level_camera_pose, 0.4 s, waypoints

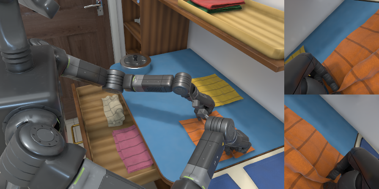R 312 693 539, 3 100 1, 89 -3 45, 0, tips 15 37 125, 17 51 126, 7 45 62, -10 43 56, -22 41 51. L 254 696 729, 4 100 1, -98 4 -20, 0, tips 16 -28 123, 19 -41 119, 6 -43 68, -10 -40 60, -21 -40 55. Base. Camera 1470, -2 61 79, 100 3 0
R578673385503600501589497545000t500500500i500500500m500500500r500500500l500500500 L564674432504600501402504480000t500500500i500500500m500500500r500500500l500500500 B500500500

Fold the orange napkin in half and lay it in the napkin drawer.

Rt501514496i501489496 L565674433505600501402506480000t501480494i501510498m500500496r500499497l500499497
